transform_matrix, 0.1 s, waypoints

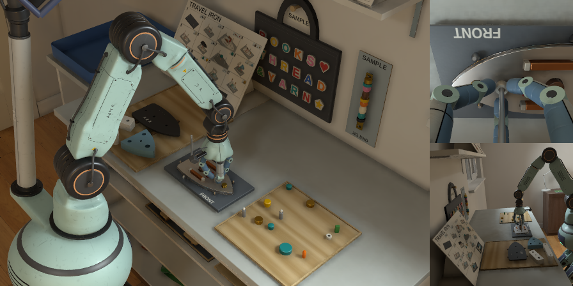R 360 -88 45, 0 0 -100, 50 87 0, 19, tips 0 -17 146, 15 9 147, -15 8 146. Base. Camera -560 -1107 1261, 52 58 -62, 75 -66 0
matrix: -0.867 0.498 0.004 0.360 0.498 0.867 -0.004 -0.088 -0.005 -0.002 -1.000 0.045; gripper: 0.019; thumb: 0.000 -0.017 0.146; index: 0.015 0.009 0.147; middle: -0.015 0.008 0.146
base: 0.000 0.000 0.000

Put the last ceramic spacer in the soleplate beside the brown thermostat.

matrix: -0.871 0.492 -0.002 0.360 0.492 0.871 -0.001 -0.088 0.001 -0.002 -1.000 0.079; gripper: 0.025; thumb: 0.000 -0.020 0.147; index: 0.017 0.011 0.147; middle: -0.018 0.010 0.146
